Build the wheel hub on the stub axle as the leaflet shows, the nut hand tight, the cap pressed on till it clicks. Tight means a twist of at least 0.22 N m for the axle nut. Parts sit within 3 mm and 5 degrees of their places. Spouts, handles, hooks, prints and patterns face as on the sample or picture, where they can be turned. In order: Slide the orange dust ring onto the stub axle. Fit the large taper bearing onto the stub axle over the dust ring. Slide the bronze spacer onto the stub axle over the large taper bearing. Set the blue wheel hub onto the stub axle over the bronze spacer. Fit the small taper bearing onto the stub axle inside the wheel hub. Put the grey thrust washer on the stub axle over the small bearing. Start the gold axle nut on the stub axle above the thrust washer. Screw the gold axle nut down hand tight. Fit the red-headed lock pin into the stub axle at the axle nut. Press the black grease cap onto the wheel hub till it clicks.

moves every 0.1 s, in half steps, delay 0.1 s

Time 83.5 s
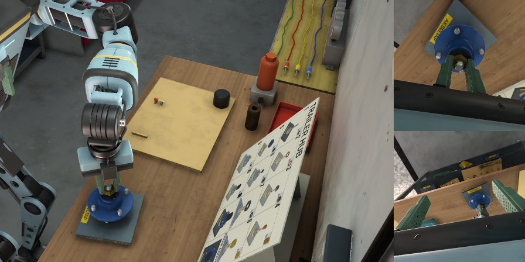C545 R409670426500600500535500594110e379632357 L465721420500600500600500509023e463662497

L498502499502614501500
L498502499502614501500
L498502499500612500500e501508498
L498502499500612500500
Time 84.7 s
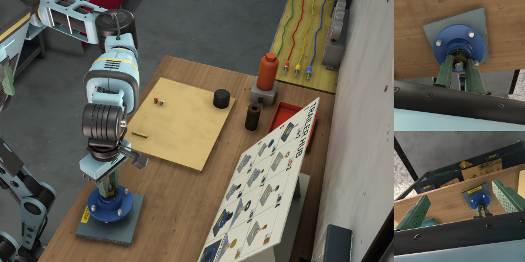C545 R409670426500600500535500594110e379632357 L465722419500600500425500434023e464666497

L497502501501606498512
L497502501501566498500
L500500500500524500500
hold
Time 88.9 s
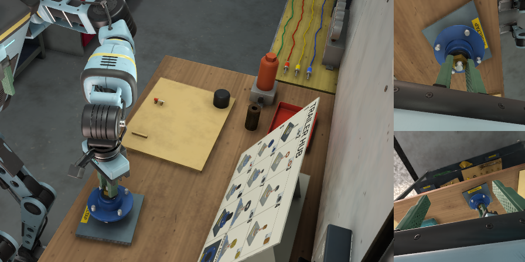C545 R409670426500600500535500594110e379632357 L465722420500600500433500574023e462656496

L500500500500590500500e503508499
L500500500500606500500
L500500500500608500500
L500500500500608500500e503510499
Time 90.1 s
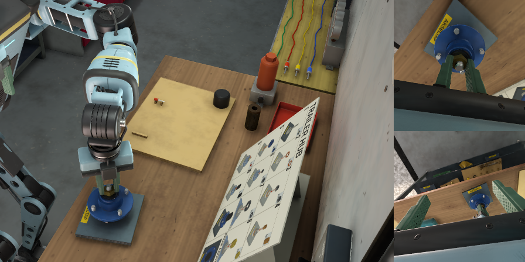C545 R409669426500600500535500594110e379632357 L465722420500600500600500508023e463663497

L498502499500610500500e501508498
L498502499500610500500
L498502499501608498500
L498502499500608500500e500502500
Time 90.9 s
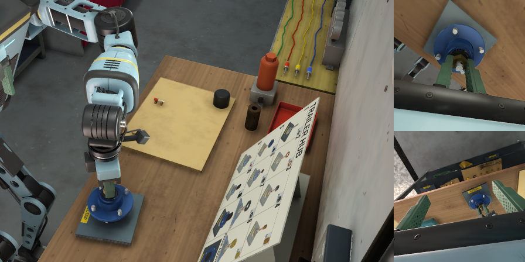C545 R409670426500600500535500594110e379632357 L465722420500600500504500400023e464666497

L497502501500608500500
L497502501500610500500
L497502501500610500500e501504498
L497502501500608500500
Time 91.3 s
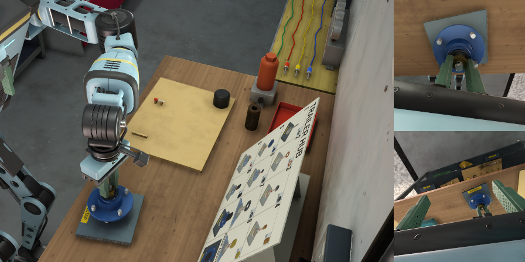C545 R409670426500600500535500594110e379632357 L465722419500600500430500428023e464666497

L497502501501600498512
L497502501500564500500
L500500500500524500500
hold
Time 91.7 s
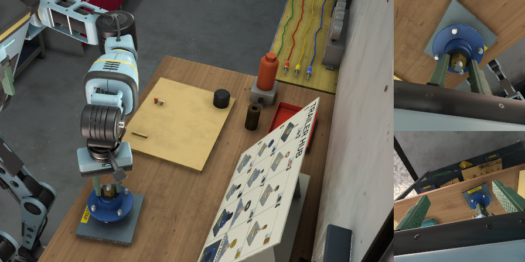C545 R409670426500600500535500594110e379632357 L465722420500600500402500479035e464667497

hold
hold
L500500500500456500500e499492497
L500500500500412500500
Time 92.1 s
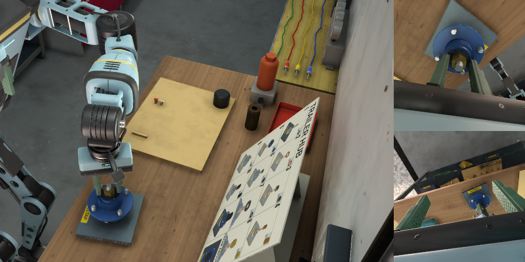C545 R409670426500600500535500594110e379632357 L465722420500600500406500467035e464667497

L500500500500396500500
L500500500500396500500e499496502
L500500500500394500500
L500498500500394500500e499494502
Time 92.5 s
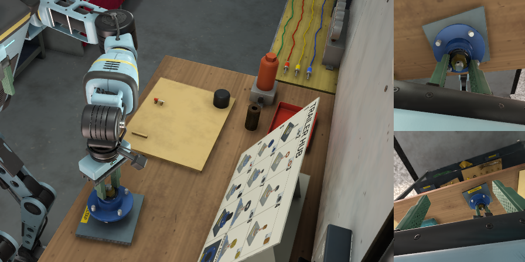C545 R409669426500600500535500594110e379632357 L465722420500600500465500406035e463666497

L500500500500394500500
L500500500500394500500e499492502
L500502500500394500500
L500500500500396500500
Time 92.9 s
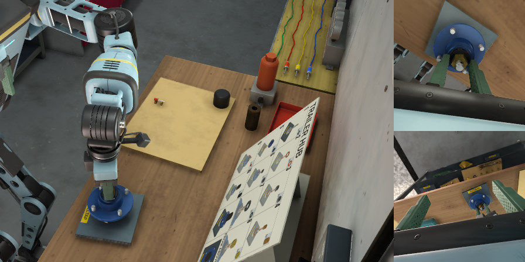C545 R409670426500600500535500594110e379632357 L465722420500600500533500406035e463665497

L500500500498396499500e500492500
L500500500498394499500
L500498500500394500500
L500500500499394502500e499494497
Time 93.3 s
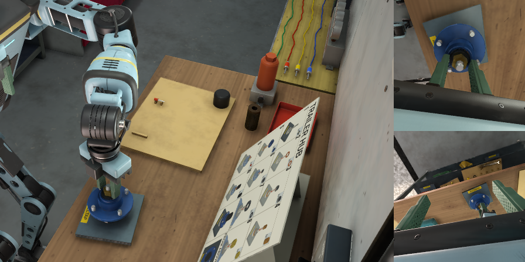C545 R409670426500600500535500594110e379632357 L465722420500600500594500465035e463664497

L500500500499394502500
L500500500500402500500
L500500500500438500500e498492499
hold
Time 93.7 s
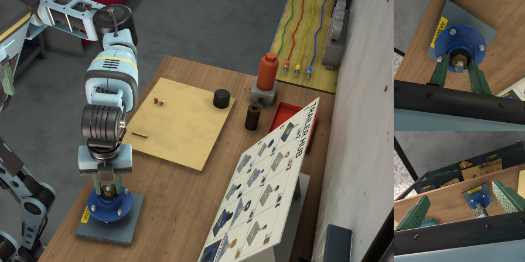C545 R409670426500600500535500594110e379632357 L465722419500600500598500520035e463662497

hold
L500500500500500500482
hold
hold
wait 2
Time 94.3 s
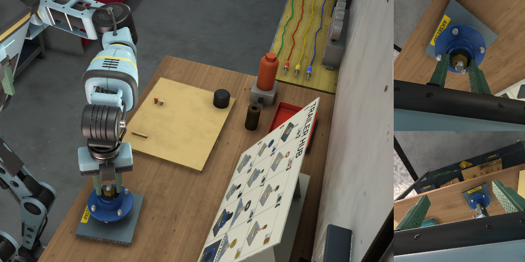C545 R409670426500600500535500594110e379632357 L465722419500600500598500522023e463662497

hold
hold
hold
L499500502500544500500
L499500502500590500500
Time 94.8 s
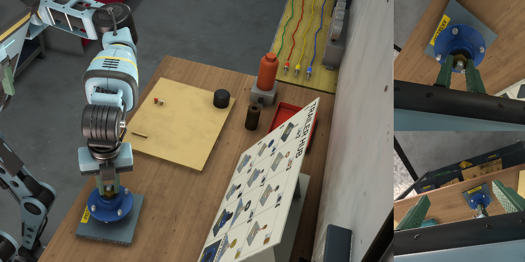C545 R409670426500600500535500594110e379632357 L465722419500600500600500500023e463662497

L499500502500606500500e502504501
L499500502500606500500
L500500500500608500500
L500500500500482500500e499498497
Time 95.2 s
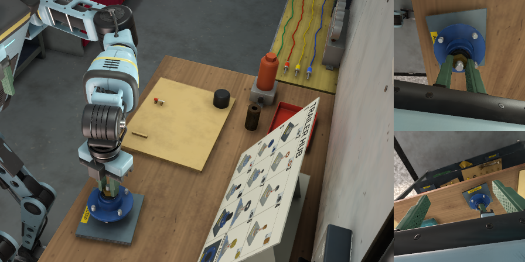C545 R409670426500600500535500594110e379632357 L465722420499600500577500436024e463664497

hold
hold
hold
hold
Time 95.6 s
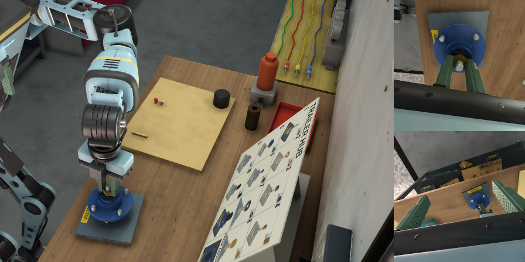C545 R409670426500600500535500594110e379632357 L465722420500600500591500459023e463663497

L500500500500510500500
L500500500500518500500
L500500500500524500500
L500500500500524500500
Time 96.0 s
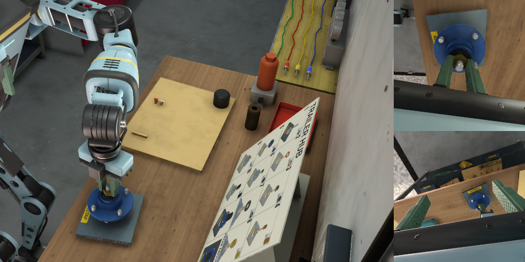C545 R409670426500600500535500594110e379632357 L465722420500600500587500450023e463664497

L500500500500524500500
L500500500500524500500
L500500500500518500500
L500500500500512500500
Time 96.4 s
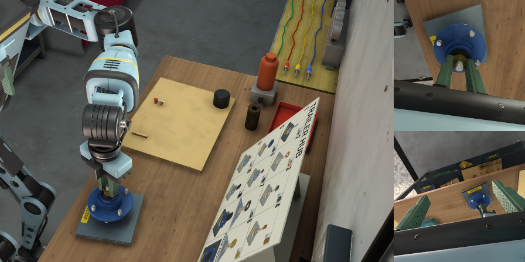C545 R409670426500600500535500594110e379632357 L465722420499600500578500438023e463664497

L500500500500498500500
hold
hold
hold
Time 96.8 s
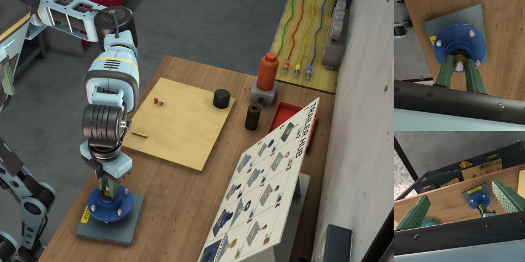C545 R409670426500600500535500594110e379632357 L465722420499600500579500439023e463664497

hold
L500500500500504500500
L500500500500506500500
hold
L500500500500506500500
hold
hold
L500500500500506500514
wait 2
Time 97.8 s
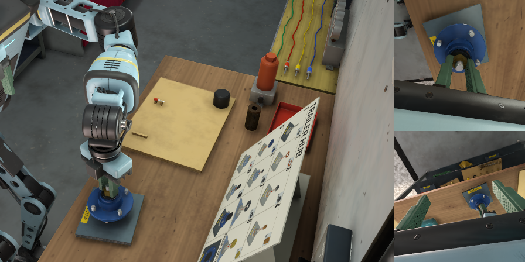C545 R409670426500600500535500594110e379632357 L465722420499600500578500437037e463664497

hold
hold
hold
L500482500500502500500
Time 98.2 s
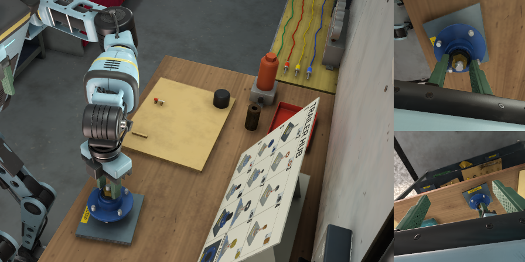C545 R409670426500600500535500594110e379632357 L465722420499600500577500436037e463664497

L500464504500508500500
L504452522500518500500
L508456547500528500500
L516474575500532500500e534480575
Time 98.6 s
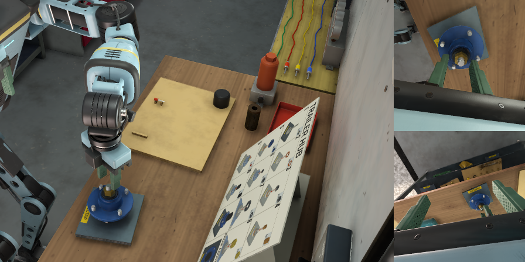C545 R409670426500600500535500594110e379632357 L466712426500600499566500425037e466660502

L518498597500532500497e539492591
L518514606500532500500e537504604
L518520607502532501500e530510605
L518522606502532501500e522512603
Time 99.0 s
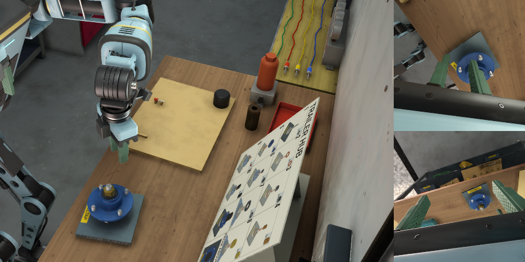C545 R409670426500600500535500594110e379632357 L470715446500600499549500413034e474660524

L518522606502532501500e515514604
L518522606502530501500e508514605
L520522607500530500497e500514607
L520520607500530500500
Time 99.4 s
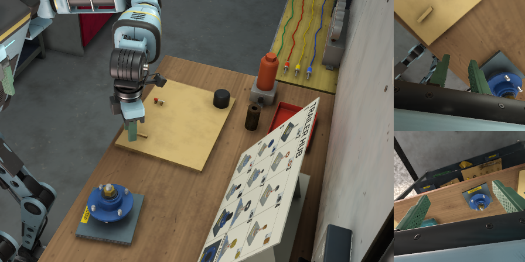C545 R409669426500600500535500594110e379632357 L474720469500600499527499404034e476663547

L518520606502530501500
L518522607502532501495
L518522606501532498500
L518520606501530498500e464510598
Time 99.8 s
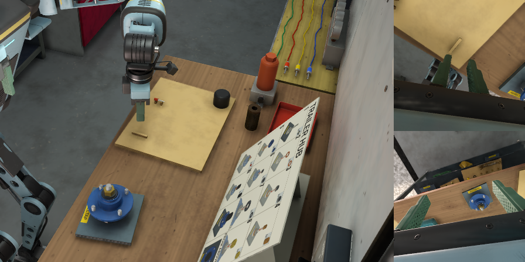C545 R409670426500600500535500594110e379632357 L479724492500600499504499400029e471667569

L518522606502530501500e459506591
L518522606502528501500e452510590
L519524604500526500497e448512586
L516528593500526500500e451514571
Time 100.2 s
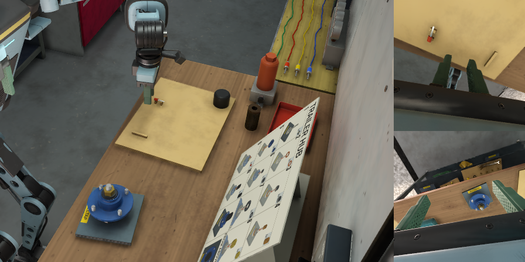C545 R409670426500600500535500594110e379633357 L483730517500600499481499402026e461669589

L513528576500526500500e458512553
L509524545503522499500
L504518520503516499500
L500510504500508500500
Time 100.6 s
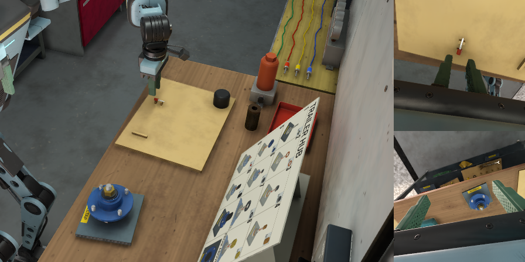C545 R409670426500600500535500594110e379632357 L485734526500600500467500406026e455671596

hold
L500500500
hold
L501502498
L501516498500504500500
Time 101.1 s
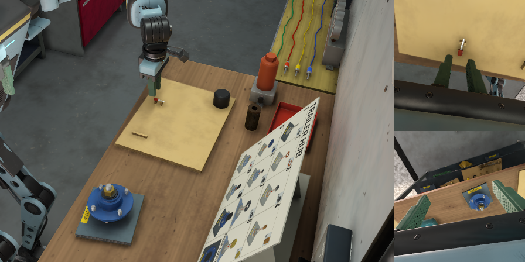C545 R409670426500600500535500594110e379632357 L485735526500600500467500406026e455671597

L500530500500506500500
L500534500
L500530500500502500500
L500520500
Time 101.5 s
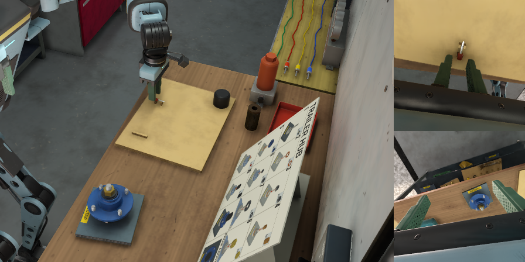C545 R409670426500600500535500594110e379632357 L485741526500600500464500407026e456674596

L500510500
hold
hold
L500500500500500500475
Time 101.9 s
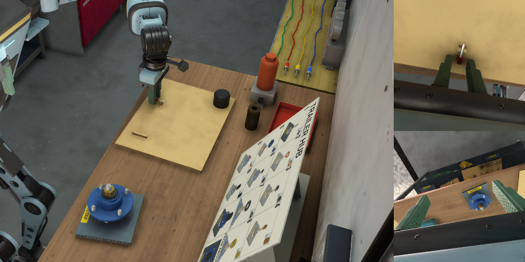C545 R409670426500600500535500594110e379632357 L485743526500600500464500407026e456674596

hold
hold
hold
hold
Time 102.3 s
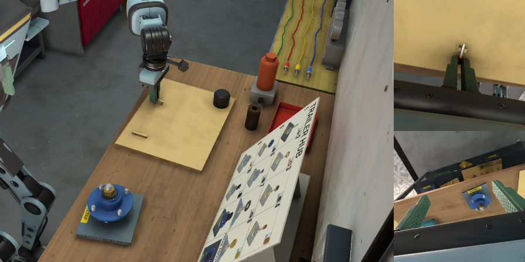C545 R409670426500600500535500594110e379632357 L485743526500600500464500407007e456674596

hold
L499480497
L496462489500498500500
L489452461500496500500
L478454428500494500500
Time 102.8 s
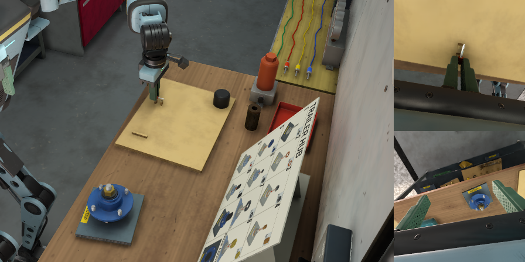C545 R409669426500600500535500594110e379632357 L484736522500600500465500406007e457672594

L471466407500494500500e549482433
L469478397500494500500e552482419
L466482393500494500500e550488409
L466484393500494500500e546490404
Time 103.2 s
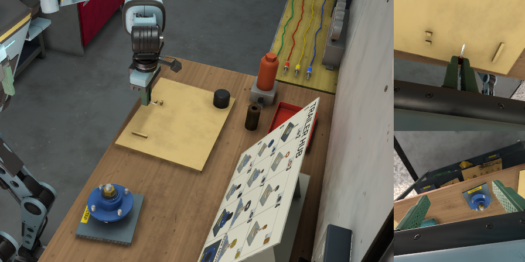C545 R409669426500600500535500594110e379632357 L477730501500600500470500405007e468669577

L466488393499494502500e540492399
L466482393499494502500
L466482393498494499500
L466486393498494499500
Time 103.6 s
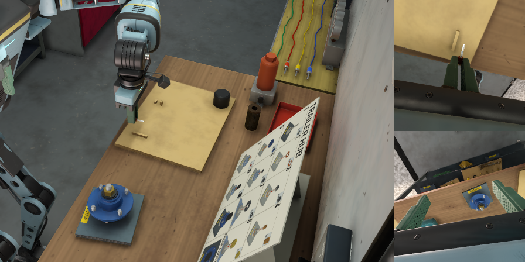C545 R409669426500600500535500594110e379632357 L470727481500600500473500404007e475667555

L466484393500494500500e509488388
L466484393500496500500e502486394
L466484393498496499500e494492392
L465484395498494499500e486492394
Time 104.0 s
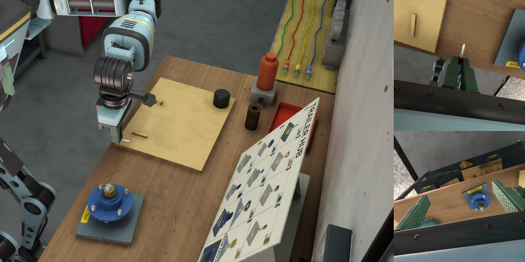C545 R409670426500600500535500594110e379632357 L463724458500600501477500403007e475665531

L467484396500494500500e478490393
L468484394498494499500e472494396
L471488398498494499500e465498400
L479488404498496499500e461496409
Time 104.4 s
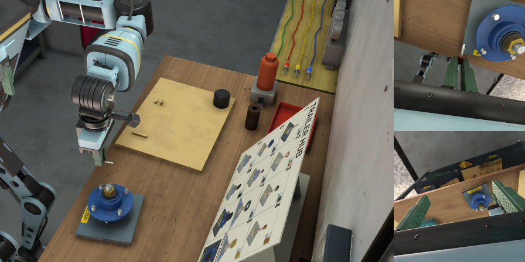C545 R409670426500600500535500594110e379632357 L455720433500600501482501402007e469664508

L491494428500496500500e466496434
L503502454500496500500
L506502479
hold
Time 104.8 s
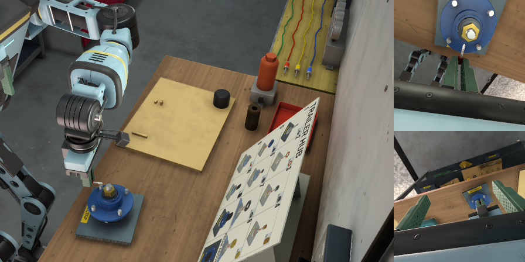C545 R409670426500600500535500594110e379632357 L454719421500600501485501401007e464664497

L502500501498500499500
hold
hold
hold
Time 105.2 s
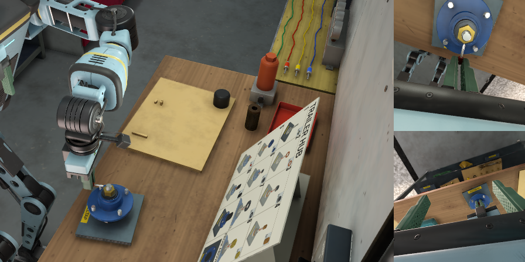C545 R409670426500600500535500594110e379632357 L454720421500600500485500401007e464664498

L504500500
L509500500500498500500
L510500498
L510500498
L510500498
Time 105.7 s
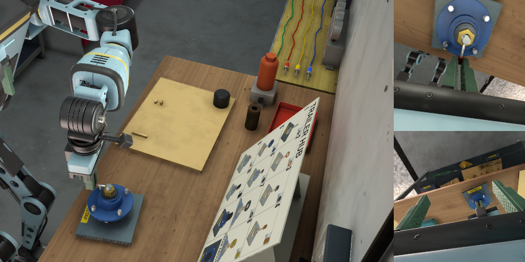C545 R409670426500600500535500594110e379632357 L456720421500600500486500401007e464664498

L512500499
L512500499
L512500499
L512500499
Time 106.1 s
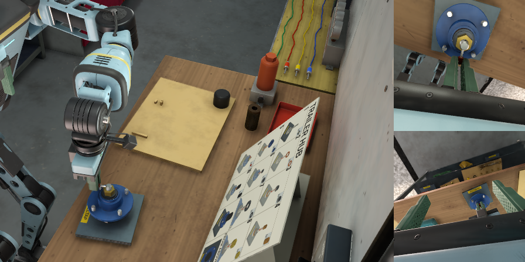C545 R409670426500600500535500594110e379632357 L458720421500600500486500401007e464664498

L512498499
L512498499
L512500499
L512500499
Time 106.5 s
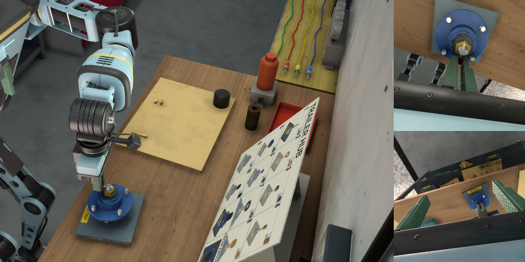C545 R409670426500600500535500594110e379632357 L460720420500600500486500401007e464665498

L512500499
hold
hold
hold
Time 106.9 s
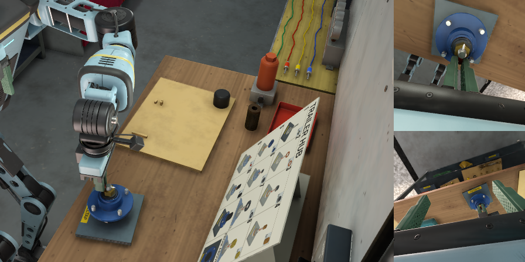C545 R409669426500600500535500594110e379632357 L461720420499600500485500401007e464665497

L504500500
L502500501499500497515
L500500500
L498500499500500500500
hold
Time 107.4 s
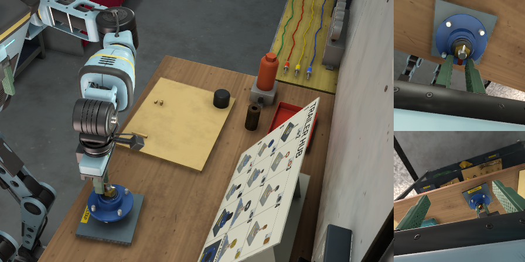C545 R409670426500600500535500594110e379632357 L461719420500600500486500401022e464665498

hold
hold
hold
L500486500500496500500
L501472503500492500500
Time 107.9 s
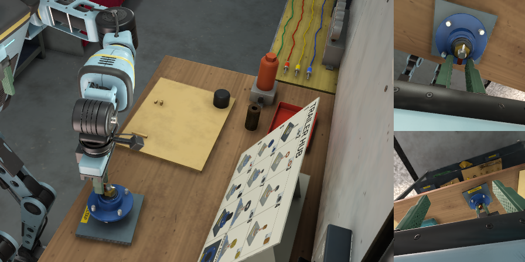C545 R409670426500600500535500594110e379632357 L461718420500600500488500401022e464664498

L507466513500480500500
L516472526500470500504
L533482546500464500500e521482542
L546490564500462500503e528484564
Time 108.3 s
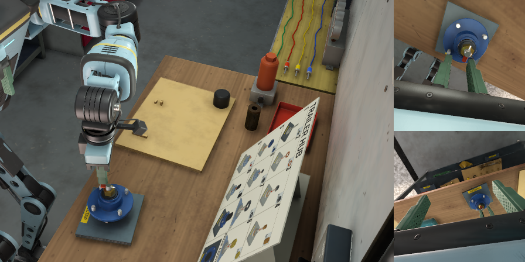C545 R409670426500600500535500594110e379632357 L466712428500600500510500401030e466661503

L553498574500460500500
L550506574500460500504
L548510574500462500500
L548510574502462501503
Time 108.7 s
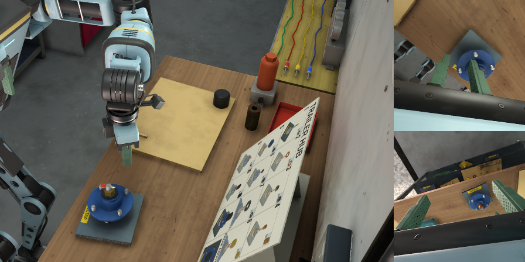C545 R409670426500600500535500594110e379632357 L476713441500600500535499406034e473661519

L549510572502462501500e514500570
L549510572500462500503e511498566
L549508572500462500500e508500569
L549508572500460500503
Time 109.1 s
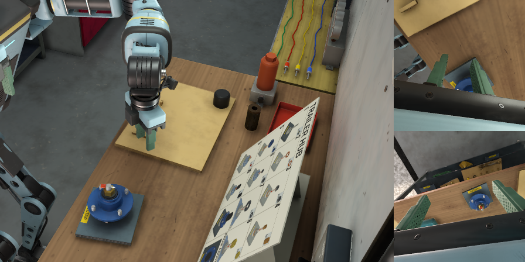C545 R409670426500600500535500594110e379632357 L486715457500600500561500420040e475661534

L549508572500460500500
L549510572500462500503
L549508572502462501500
L549508572502462501503e495502554
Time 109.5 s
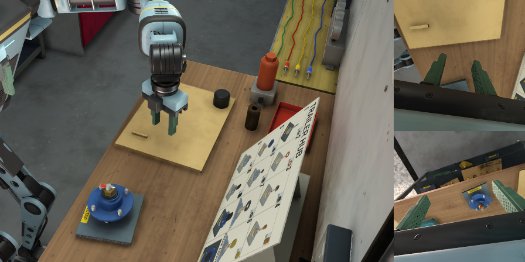C545 R409670426500600500535500594110e379632357 L497717472500600500581500442046e476663547

L549508572500462500500e494500553
L550508570500462500503e493504550
L549510572500462500500e493506546
L547510571500462500503e492506543
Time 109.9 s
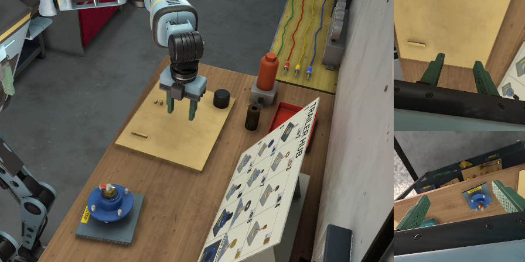C545 R409670426500600500535500594110e379633357 L508719488499600500594501467052e474664557

L549506572501460498500e490500538
L549508572501460498503
L549508572500462500500
L549512572500462500503
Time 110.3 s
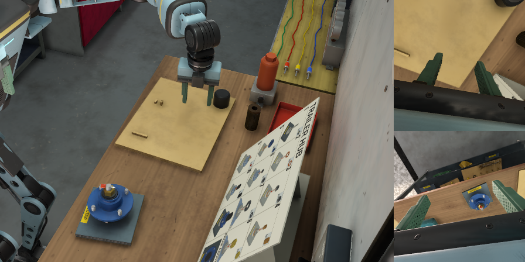C545 R409670426500600500535500594110e379632357 L519721503500600500600500496058e472665565

L552508575500462500500
L552510578500464500503
L553514581500464500500e498504513
L550518574501462498503
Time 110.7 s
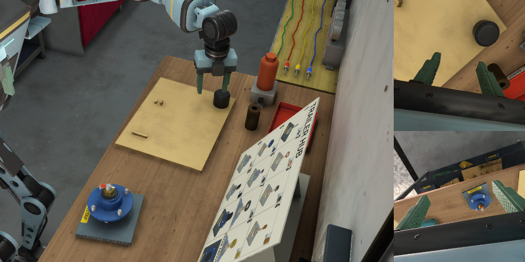C545 R409670426500600500535500594110e379632357 L532724522499600499596501527067e471667569

L538518557501464498500
L526518538500468500500
L513516518502476501500
L504510506503486499500
